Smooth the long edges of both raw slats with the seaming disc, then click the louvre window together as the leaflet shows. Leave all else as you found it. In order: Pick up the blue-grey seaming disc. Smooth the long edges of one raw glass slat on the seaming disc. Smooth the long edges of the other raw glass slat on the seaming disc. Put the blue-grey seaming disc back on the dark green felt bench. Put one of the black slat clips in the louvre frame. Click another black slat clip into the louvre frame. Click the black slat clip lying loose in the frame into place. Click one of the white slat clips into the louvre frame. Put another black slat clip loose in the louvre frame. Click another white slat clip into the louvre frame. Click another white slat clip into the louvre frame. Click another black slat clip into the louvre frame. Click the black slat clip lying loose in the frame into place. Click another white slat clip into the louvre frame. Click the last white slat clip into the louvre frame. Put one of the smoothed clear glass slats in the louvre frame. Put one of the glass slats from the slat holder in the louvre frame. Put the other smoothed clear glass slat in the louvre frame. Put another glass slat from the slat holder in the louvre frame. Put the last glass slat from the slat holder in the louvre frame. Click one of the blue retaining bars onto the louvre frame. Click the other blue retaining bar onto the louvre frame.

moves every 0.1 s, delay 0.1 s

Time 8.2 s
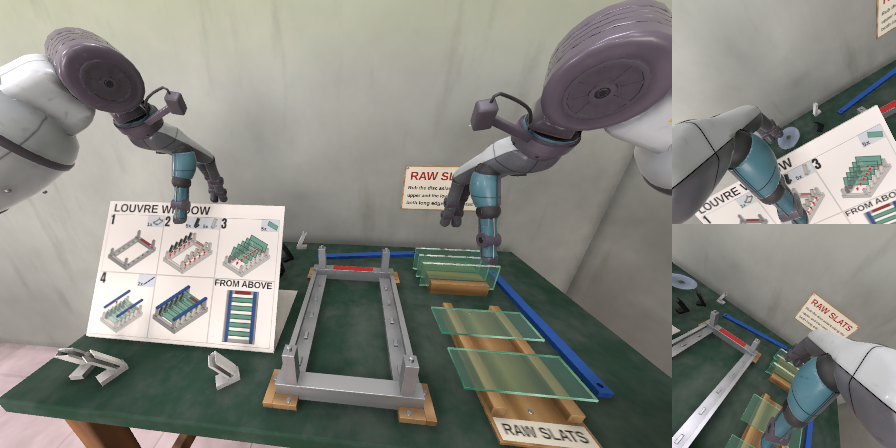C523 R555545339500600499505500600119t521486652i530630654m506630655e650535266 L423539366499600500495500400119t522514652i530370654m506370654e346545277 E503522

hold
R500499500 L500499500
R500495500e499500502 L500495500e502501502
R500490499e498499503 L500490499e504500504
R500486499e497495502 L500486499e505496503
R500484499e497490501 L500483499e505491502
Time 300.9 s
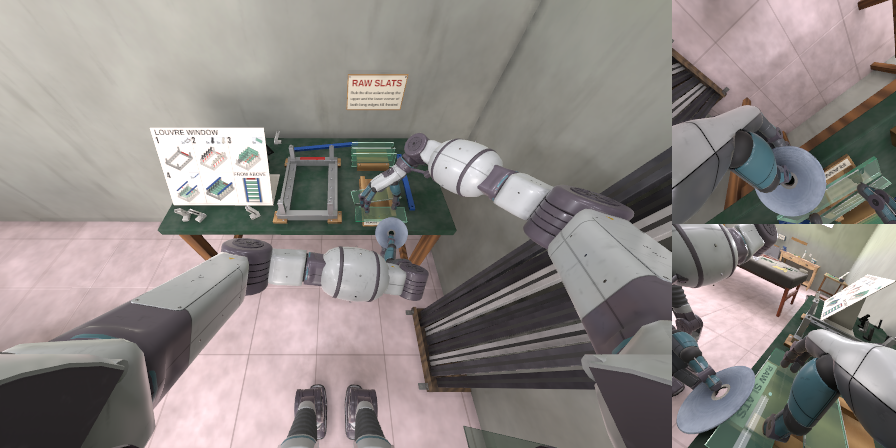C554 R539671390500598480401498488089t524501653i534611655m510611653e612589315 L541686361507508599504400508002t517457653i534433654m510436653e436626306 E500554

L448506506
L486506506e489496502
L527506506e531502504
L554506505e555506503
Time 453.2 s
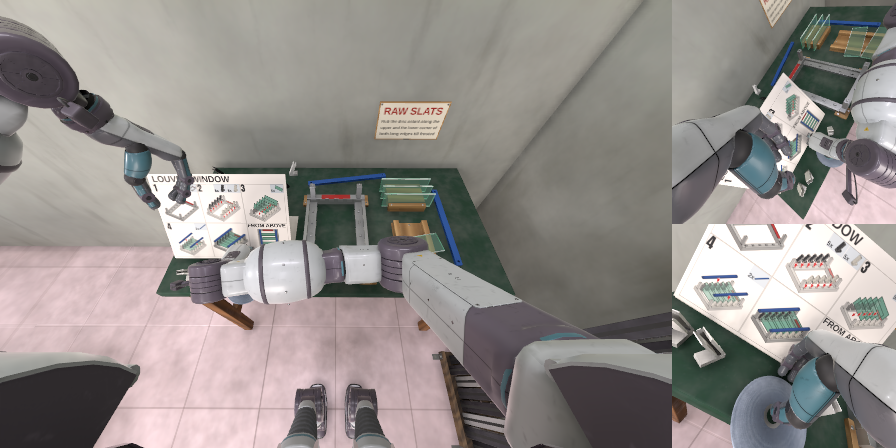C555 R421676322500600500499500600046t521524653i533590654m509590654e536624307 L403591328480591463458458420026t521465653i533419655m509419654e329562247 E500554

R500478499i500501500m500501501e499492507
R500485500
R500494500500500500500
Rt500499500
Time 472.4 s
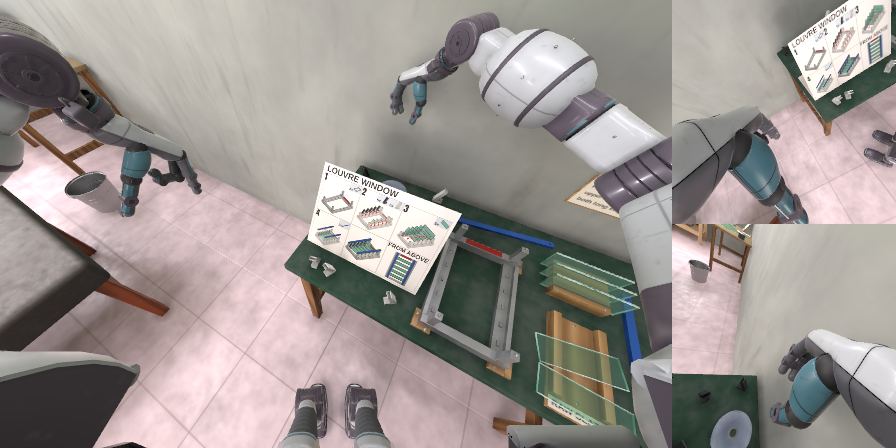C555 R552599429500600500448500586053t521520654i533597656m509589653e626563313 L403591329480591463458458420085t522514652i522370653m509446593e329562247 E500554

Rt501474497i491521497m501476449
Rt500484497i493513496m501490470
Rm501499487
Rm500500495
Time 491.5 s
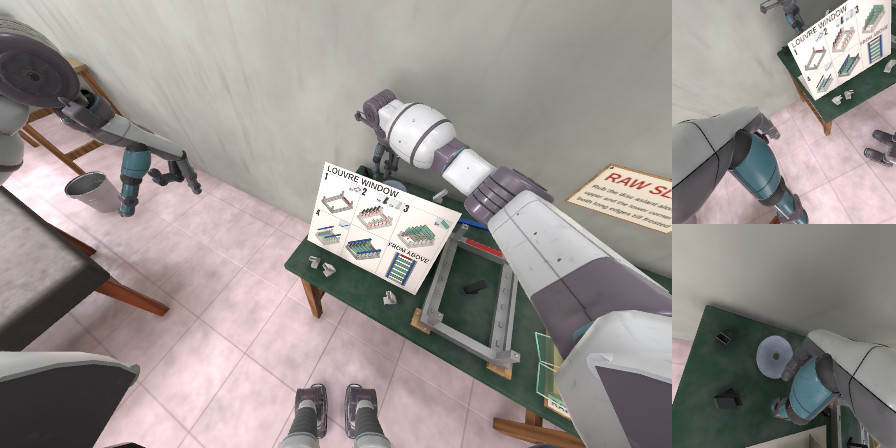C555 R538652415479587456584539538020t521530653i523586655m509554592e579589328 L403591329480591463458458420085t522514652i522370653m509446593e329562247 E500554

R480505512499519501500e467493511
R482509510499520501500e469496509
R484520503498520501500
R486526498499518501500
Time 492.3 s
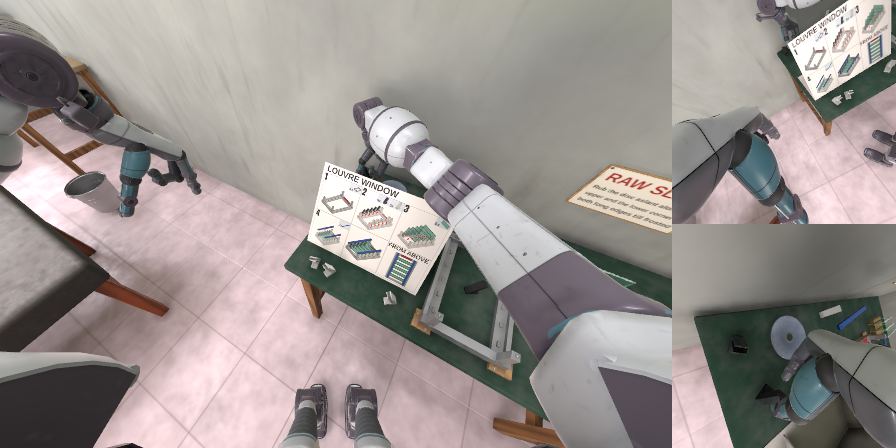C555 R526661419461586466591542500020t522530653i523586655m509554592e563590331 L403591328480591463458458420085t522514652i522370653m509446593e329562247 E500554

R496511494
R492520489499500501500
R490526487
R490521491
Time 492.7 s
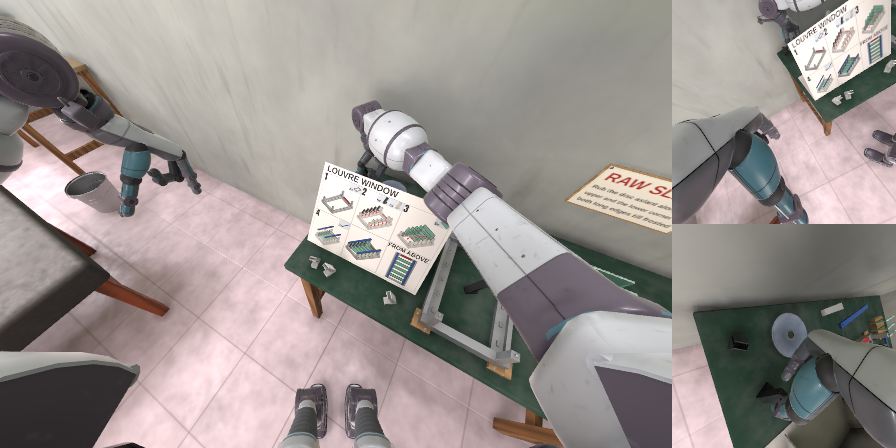C555 R524667416460585465591542499020t521530653i523586655m509554592e563594329 L403592328480591463458458420085t522514652i522370653m509446593e329562247 E500554

R493513495
hold
hold
hold
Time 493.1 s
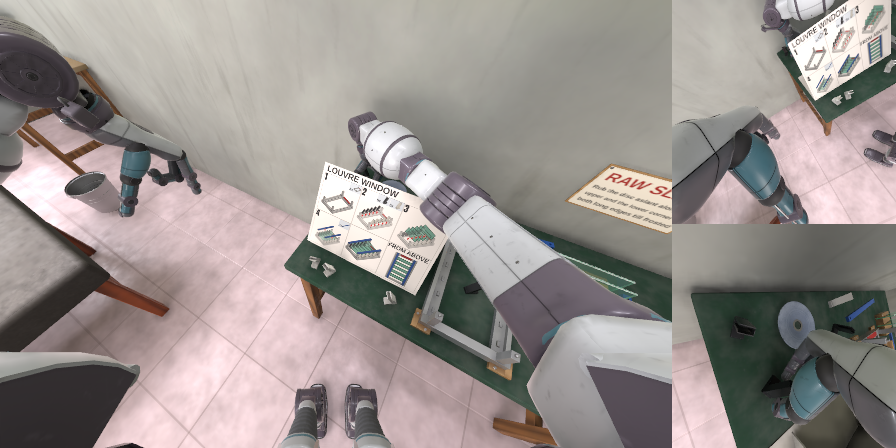C555 R522671414460585465591542500020t521530653i523586655m509554592e562596328 L403591328480591463458458420085t522514652i522370653m509446593e329562247 E500554

hold
hold
Rt500504500i500496500
Rt500506500i500495500
Ri501495500
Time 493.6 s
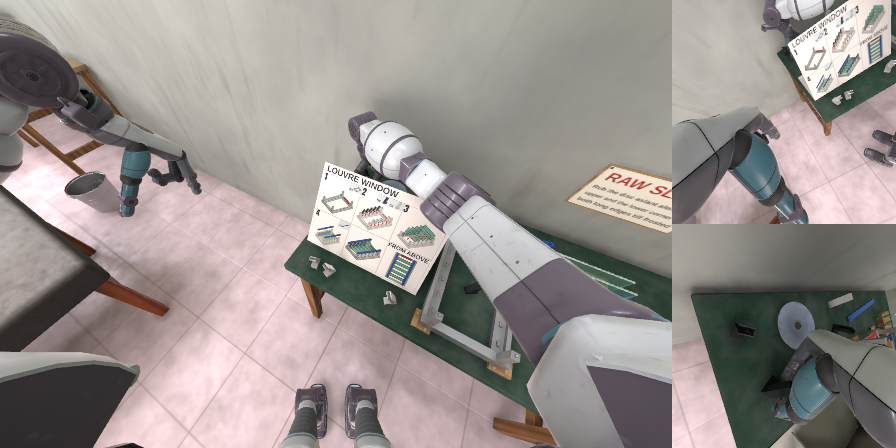C555 R522671414460585465591542500018t522531653i523585655m509554592e562596328 L403591328480591463458458420085t522514652i522370653m509446593e329562247 E500554

Rt500505500i501495500
Rt500504500i501495500
Rt499505500i500495500
Rt499505500i500495500
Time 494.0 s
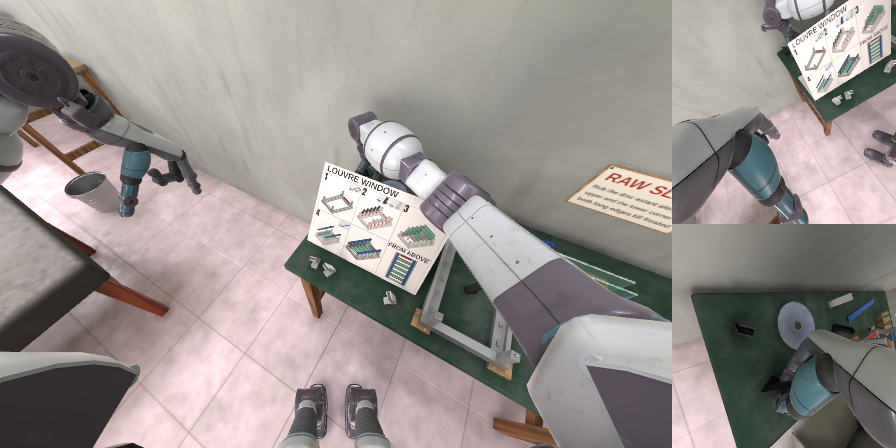C555 R522671414460585465591542500008t522538653i524578655m509554592e562596328 L403591328480591463458458420085t522514652i522370653m509446593e329562247 E500554

Rt500505500i500495500
Rt500505500i500495500
Rt500501500
Rt501508497i501492497m500500499
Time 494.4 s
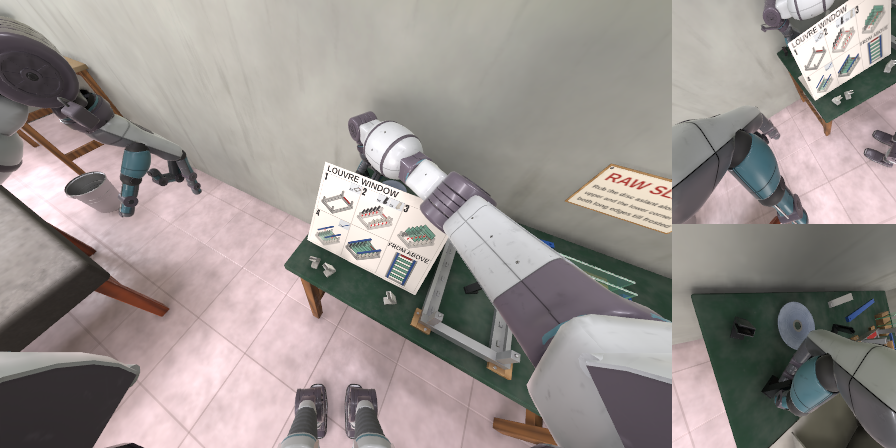C555 R522671414460585465591542500001t521542654i524573655m509554592e562596328 L403591328480591463458458420085t522514652i522370653m509446593e329562247 E500554

Rt502516494i503485494m500500496
Rt503522492i504480492
Rm500500496
Rm500500496
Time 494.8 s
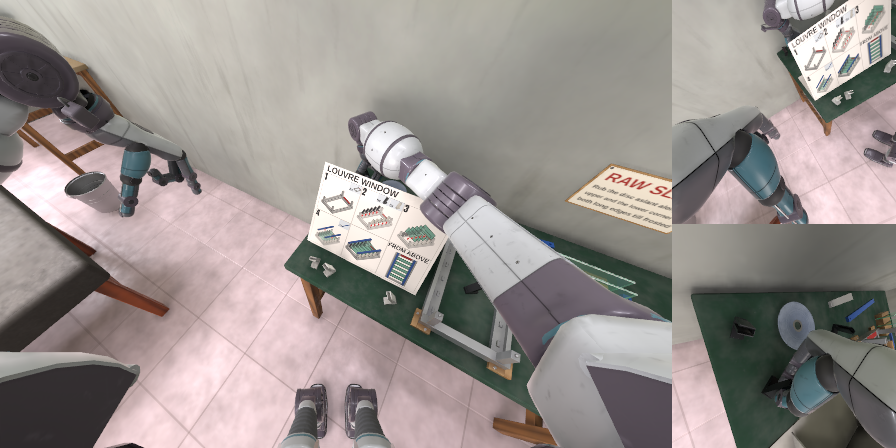C555 R522671414460585465591542500000t521544653i525571655m509554589e562596328 L403591328480591463458458420085t522514652i522370653m509446593e329562247 E500554

Rm500500496
Rm500500496
hold
Rm500500496
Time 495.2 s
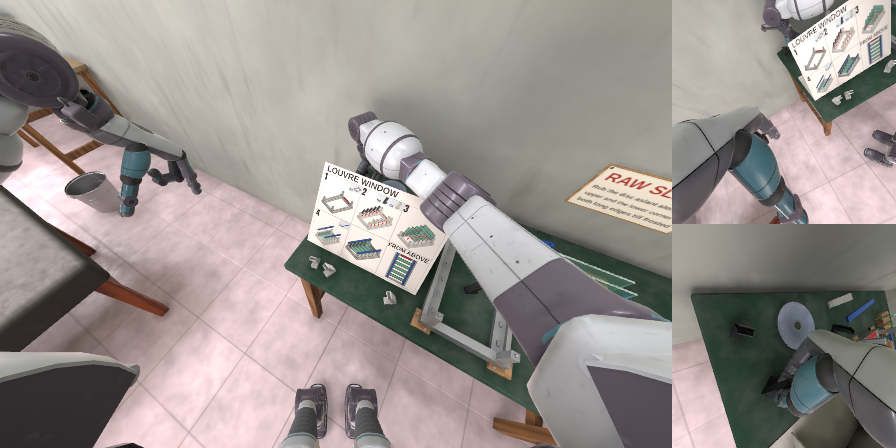C555 R522671414460585465591542499000t521544653i526571655m509555584e562596328 L403591328480591463458458420085t522514652i522370653m509446593e329562247 E500554

hold
hold
Rm500501498
hold
hold
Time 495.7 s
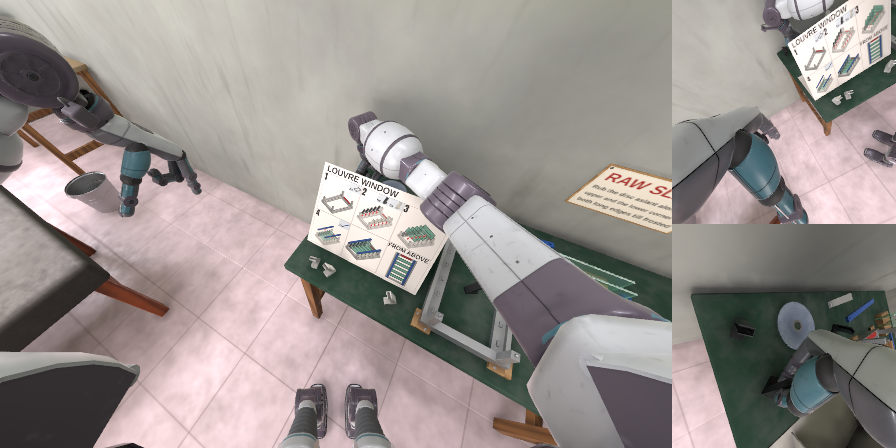C555 R522671414460585465591542499000t521544653i526571655m509556579e562596328 L403591328480591463458458420085t522514652i522370653m509446593e329562247 E500554

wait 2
R502478494501497500500e522494499
R505457488501495500500e539488499
R509444482500493500500e548481499
R510448477499492501500t505520493e546475500
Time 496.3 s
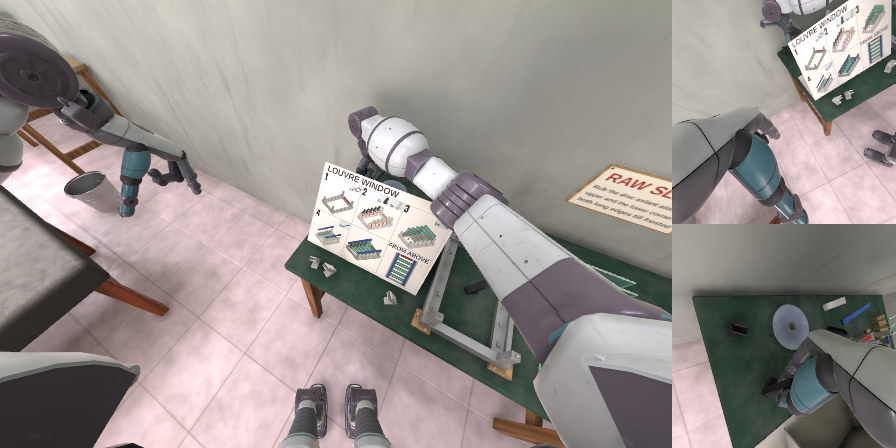C555 R523660411462586465591542504000t521544653i526571655m509556579e575592328 L403591329480591463458458420085t522514652i522370653m509446593e330562246 E500554

R510449475499491501500e548466501
R510446477499491501500e545454503
R510448475498491501500e541450503
R510449475498491500500e537446502
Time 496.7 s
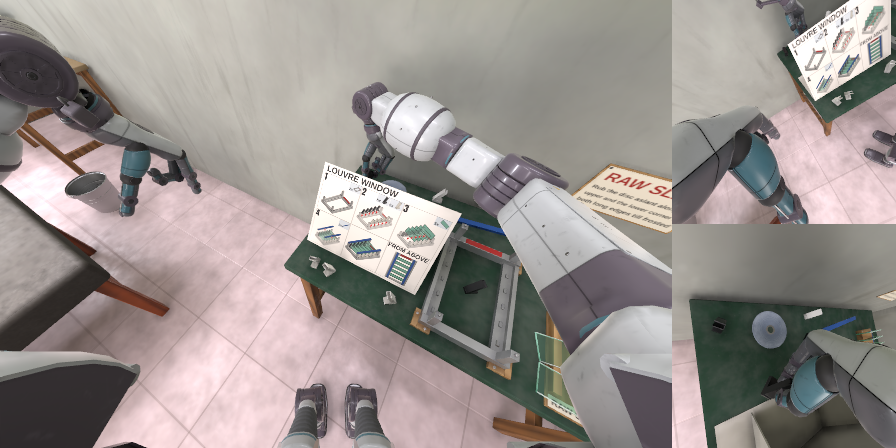C555 R527640401467586461590542515000t521544653i526571655m509556579e593576328 L403591329480591463458458420085t522514652i522370653m509446593e329562247 E500554

R510447475498491500500e533442500
R510447476498491501500e530438498
R510447475498492501500e527436496
R511448475498492500500e524435493
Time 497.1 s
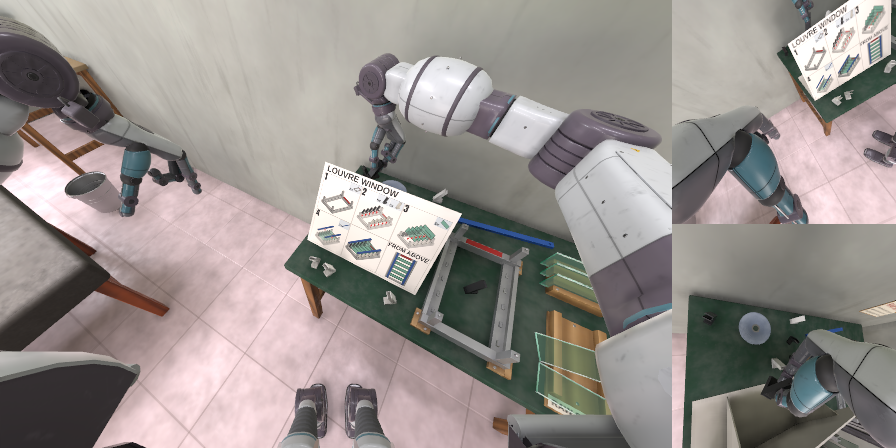C555 R531619391472586457587542526000t521544653i526571655m509556579e606552328 L403591329480591463458458420085t522514652i522370653m509446593e329562247 E500554

R511449473499491500500e522435489
R513452470499491500500t506520493e522435484
R516461462499491500500e524438478
R518470456498492500500e527452474
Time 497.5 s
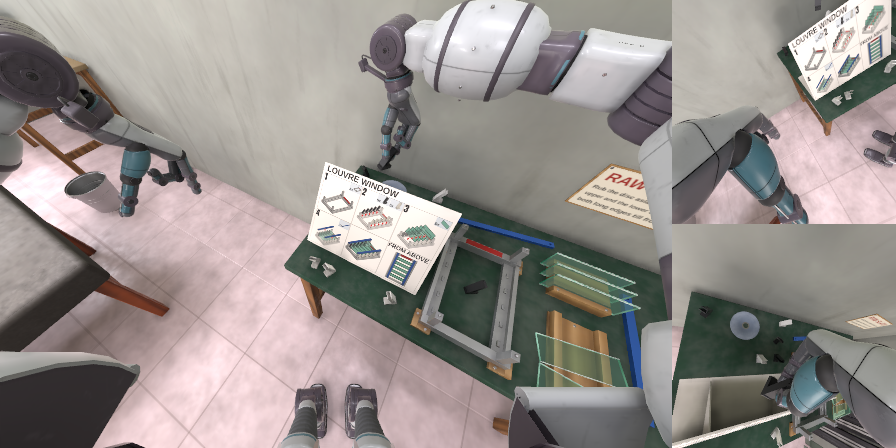C555 R536599379477586454583542536000t521544653i526571655m509556579e616526321 L403591328480591463458458420085t522514652i522370653m509446593e329562247 E500554

R520482451498492500500e532473471
R522492448499491500500e535491470
R523498447499491500500e536499469
R522499447499491500500e534501468
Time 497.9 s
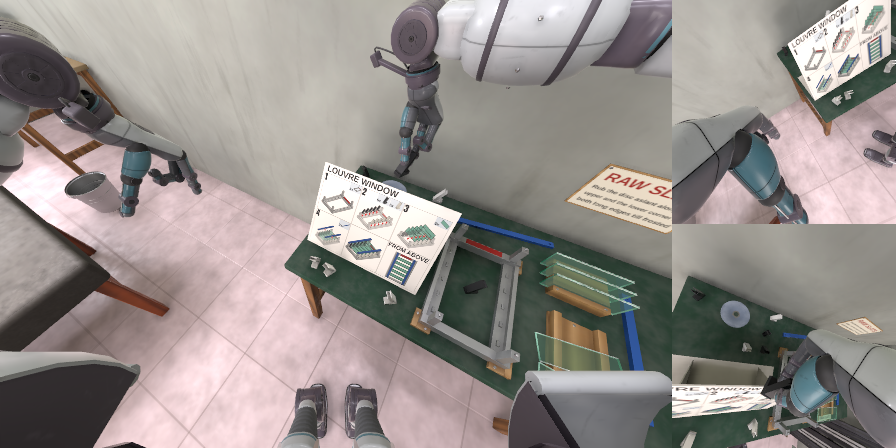C555 R544593362482586451579542545000t522544653i526571655m509556579e626519313 L403592329480591463457458420085t522514652i522370653m509446593e330562247 E500554

R521502447498491500500e532503468
R521507447498491500500e531505467
R520517449499492500500
R518525454499492500500
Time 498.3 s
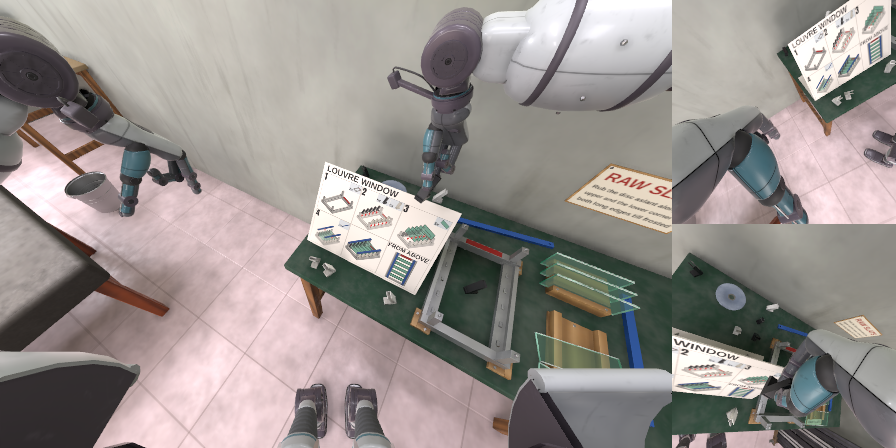C555 R554595338489585449572542555000t522544653i526571655m509556579e643522296 L403591328480591463457458420085t522514652i522370653m509446593e329562247 E500554

R516536461499491500500
R514544467499491500500
R512548470499492500500e512520485
R510548472499492500500e510518487
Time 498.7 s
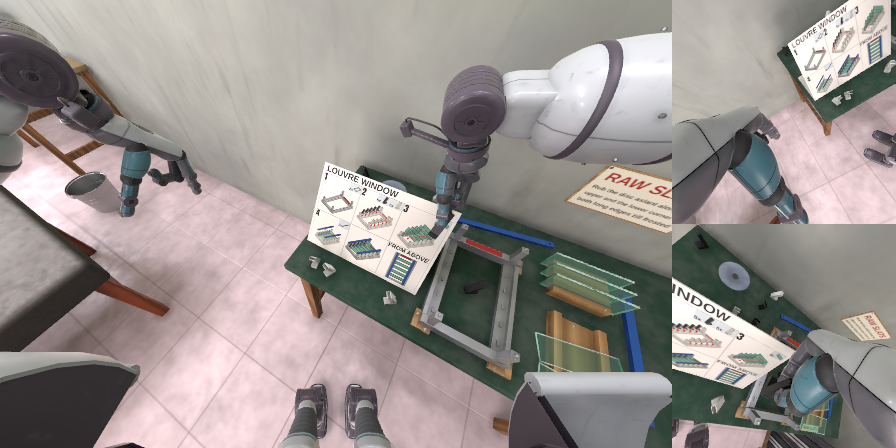C555 R560608324495585448566542562000t522544653i526571655m509556579e648528290 L403591328480591463458458420085t522514652i522370653m509446593e329562247 E500554

R510547473500492500500
R510546474500492500500t507520493
R510546474501492500500
R510547473501492500500
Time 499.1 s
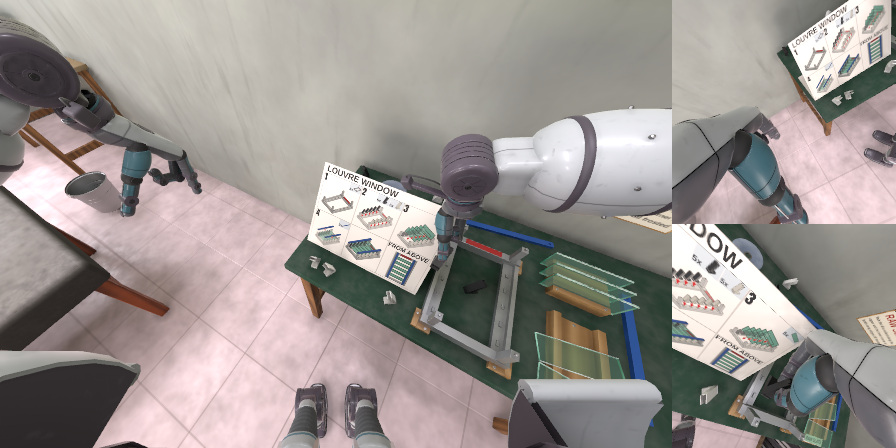C555 R565630311502584446557543570000t523544653i526571655m509556579e653539284 L403592329480591463458458420085t522514652i522370653m509446593e329562247 E500554

R511549472501492500500
R511550473500492500500
R509551477500492500500
R507552482501493500500e499521499
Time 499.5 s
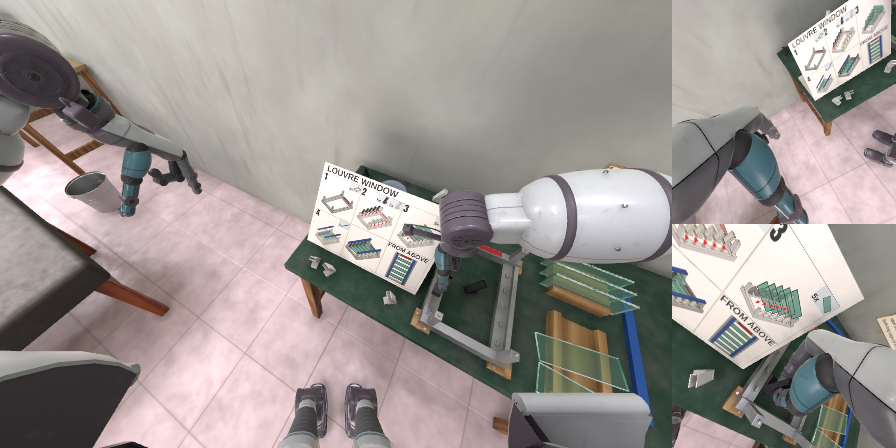C555 R570650300508584447549543576000t524544653i526571655m509556579e655549280 L403592329480591463458458420085t522514652i522370653m509446593e329562247 E500554

R504537489
R501516496t504520493
hold
hold
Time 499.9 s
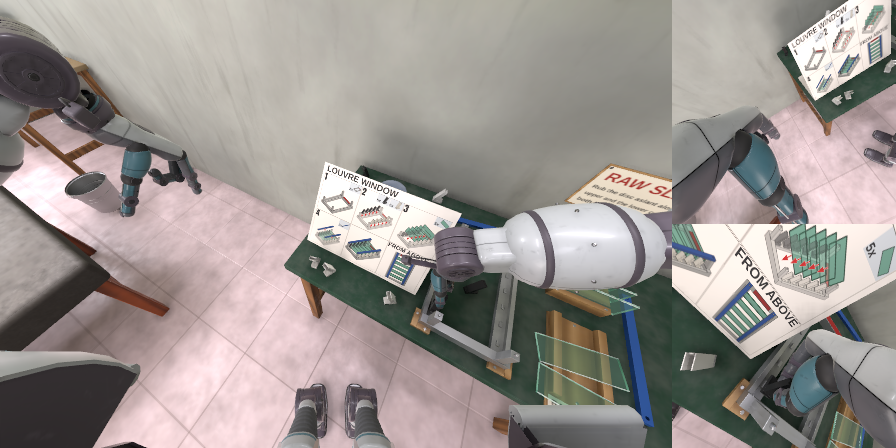C555 R571662296511585448545542579000t524544653i526571655m509556579e654553280 L403591329480591463458458420085t522514652i522370653m509446593e329562247 E500554

R500504497503499499500
R500508495505499498500
R499510495
R499509498e500510499
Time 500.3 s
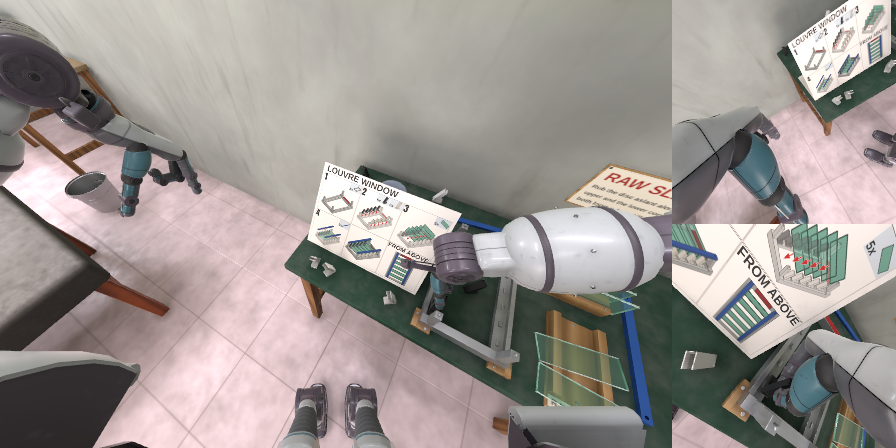C555 R572664295513587452545538581000t524544653i526571655m509556579e654555281 L403592329480591463458458420085t522514652i522370653m509446593e329562247 E500554

R500509500e501511496
R501508500e501511495
R500504500501500500500
hold
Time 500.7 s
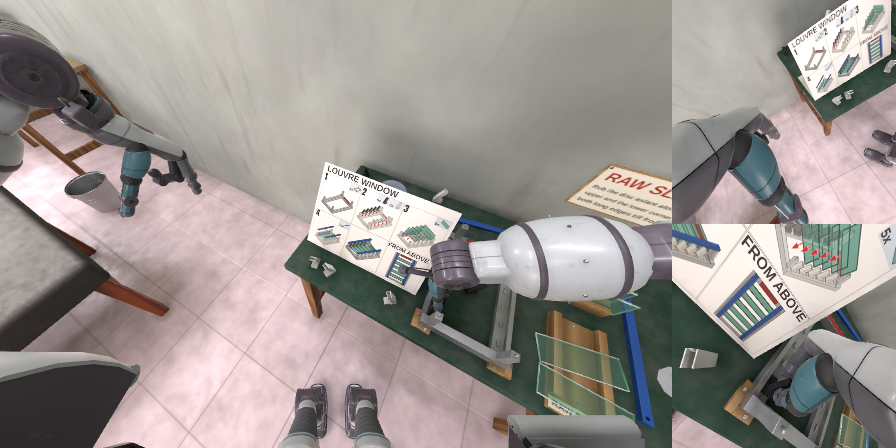C555 R572667295513587452545538581000t524544653i526571655m509556579e654558280 L403591328480591463458458420085t522514652i522370653m509446593e329562247 E500554

hold
hold
R500503501
R500506501
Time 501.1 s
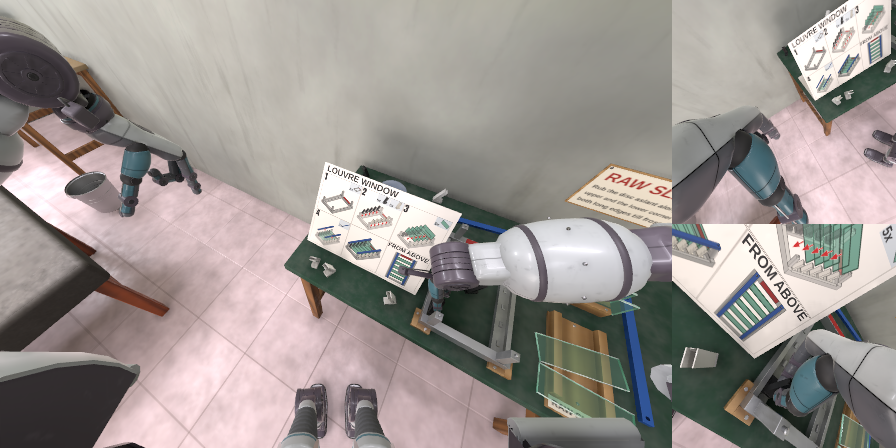C555 R571667295513587453545537581000t523544653i526571655m509556579e654559280 L403591329480591463458458420085t522514652i522370653m509446593e329562247 E500554

R500508500
R500510499
R500509500t501521493
hold
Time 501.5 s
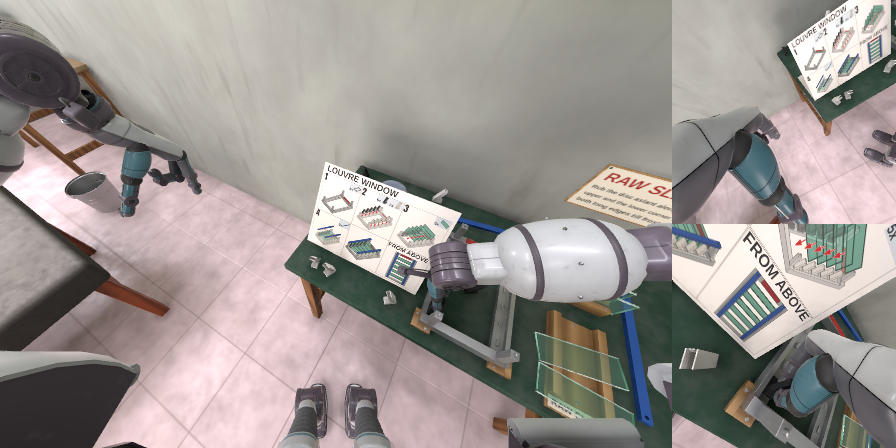C555 R571669296513587452545537581000t521543653i526570654m509556579e654559280 L403592329480591463458458420085t522514652i522370653m509446593e330562247 E500554

R501504500
R501500499
R501497499
R501495500
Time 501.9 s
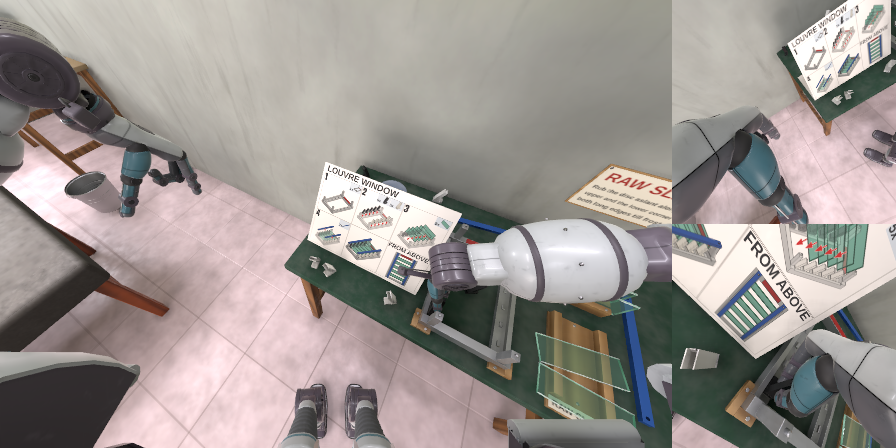C555 R571668295513587452545538581000t521544653i526571655m509556579e654559280 L403592328480591463458458420085t522514652i522370653m509446593e330562247 E500554

hold
hold
hold
hold
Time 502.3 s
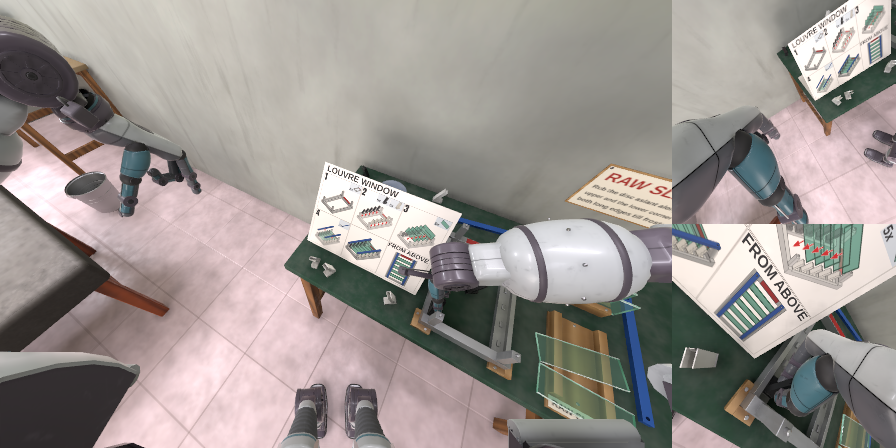C555 R571667295513587453545537581000t522544653i526571655m509556579e654559279 L403591328480591463458458420085t522514652i522370653m509446593e329562247 E500554

R500499501t501515495i501485494
R500500500t500505498i500495498
Rt500499500i501500500
R500497502i501500500
R498482510t500499500i501500500
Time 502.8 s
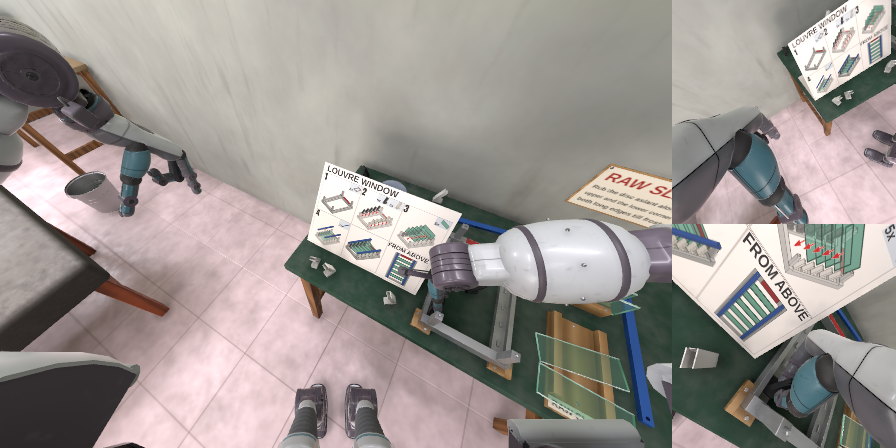C555 R571667295513587453545537581002t522542653i526573655m509556579e654559279 L403591328480591463458458420085t522514652i522370653m509446593e329562247 E500554

R496466517i500499500e501483503
R495452520t500499500i499501500e502476503
R494446518t500495500i499505499m500499502e502475502
R495444516t500491500i498509499m500499507e502476500
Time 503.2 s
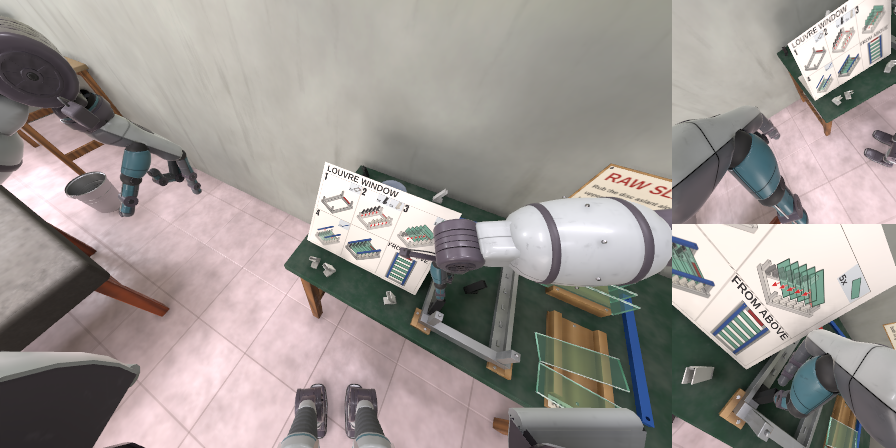C555 R570650302513587453545537581004t521541653i525575655m509555579e655551279 L403591328480591463458458420085t522514652i522370653m509446593e329562247 E500554

R495443515t500490500i498510500m500500507e502476500
R496443514i498507500m500500508e501476500
R496443513m500500507e500477502
R496442514e498476503
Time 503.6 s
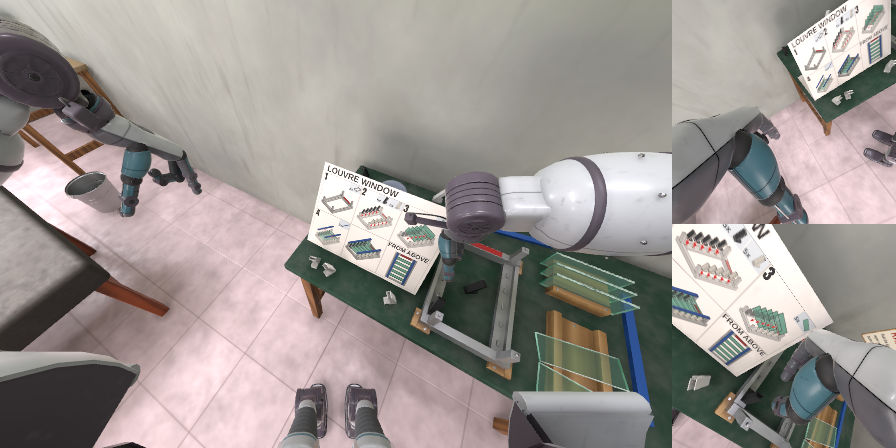C555 R568630308512588453545537581018t521531653i523584655m509555588e656544279 L403592329480591463458458420085t522514652i522370653m509446593e329562247 E500554

R495443514e497476504
R495442516m500500502e496475505
R494444517e494476508
R492450524e490478515
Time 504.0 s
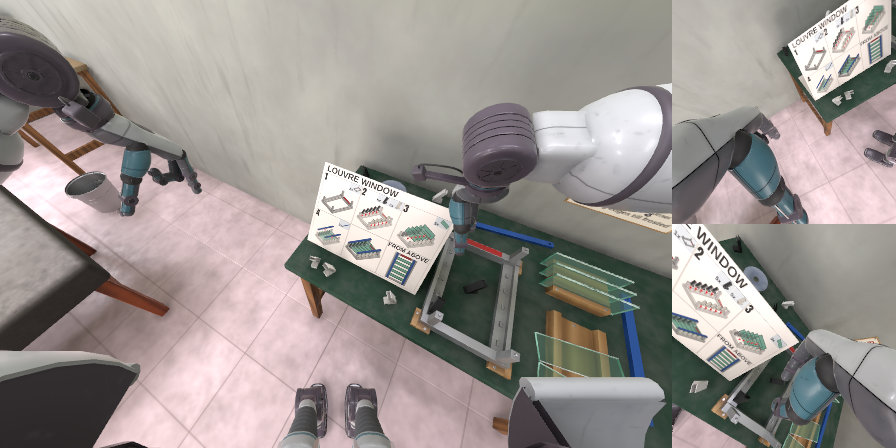C555 R566604315513588453545537581019t521531653i523585655m509554593e655531281 L403592329480591463458458420085t522514652i522370653m509446593e329562247 E500554

R489456534e485478522
R486470545e480483530
R483483553e476488534
R482493556e473492536
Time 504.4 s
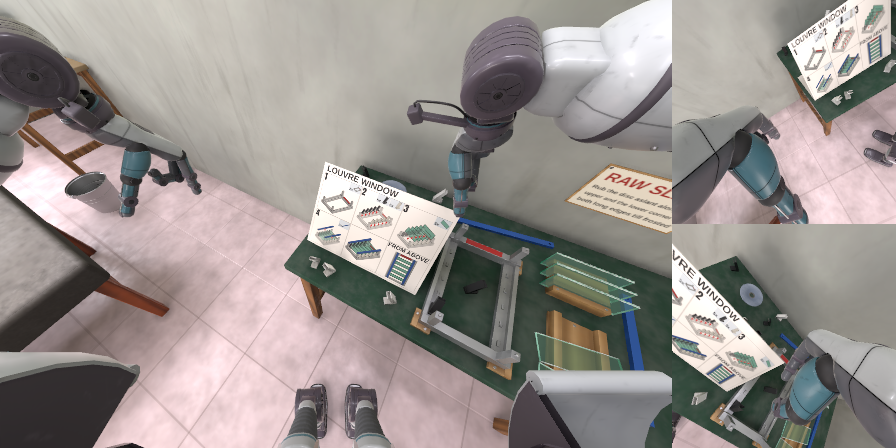C555 R560590331513587452545538581019t521531653i523585655m509554593e647524291 L403591328480591463458458420085t522514652i522370653m509446593e329562247 E500554

R482497557e472494535
R482501556e472498534
R482501556e470498533
R482500556e469497531
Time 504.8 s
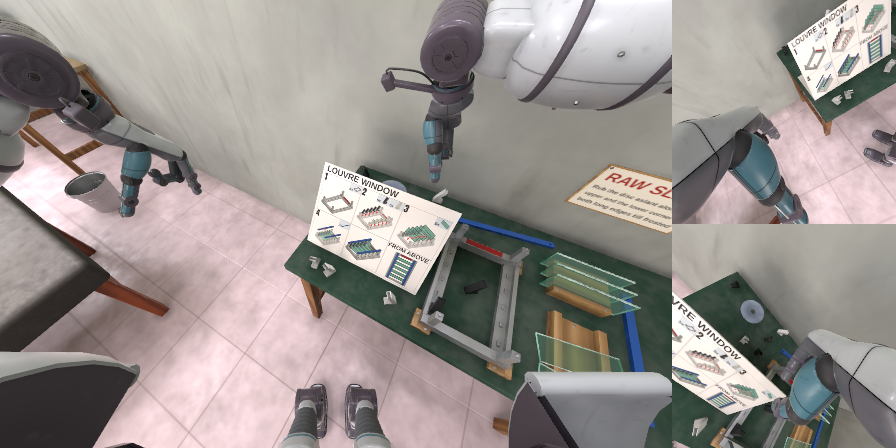C555 R552589354513587452545538581019t521531653i523585655m509554593e635522305 L403591329479591463458458420085t522514652i522370653m509446593e329562247 E500554

R482502555501499500500e469499529
R484501550501495500500e473499524
R486501543501489500500e477499519
R488502535501484501500
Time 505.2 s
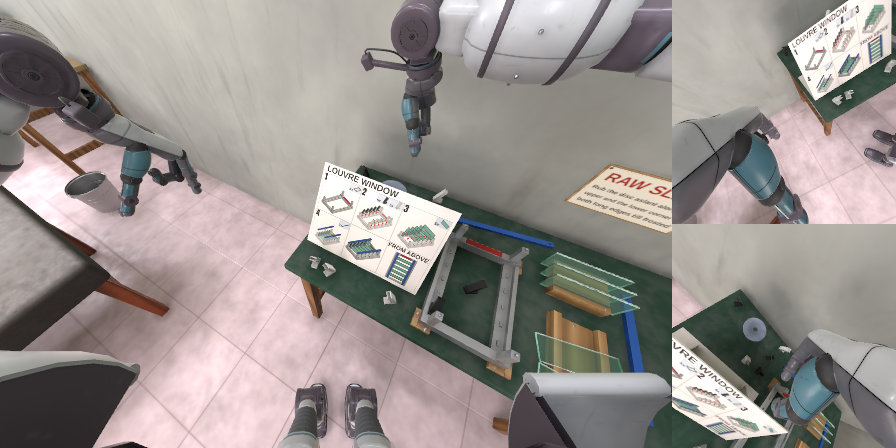C555 R546590374516586452540539583019t521531653i523585655m509554593e623522316 L403592329480591463458458420085t522514652i522370653m509446593e330562247 E500554

R489500530502481501500
R489501528501480500500
R490501528501480500500
R489501529501480500500
